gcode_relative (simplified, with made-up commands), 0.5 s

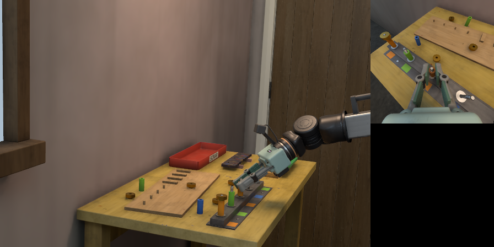R 777 86 833, 63 51 -58, 63 -78 0, 13. Camera 415 1450 1220, 35 -92 -17, -93 -37 4

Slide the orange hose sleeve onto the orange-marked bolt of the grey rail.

G91 G1 X0.1 Y-0.1 Z-0.7 A0.0 B0.0 C0.0 S36.5
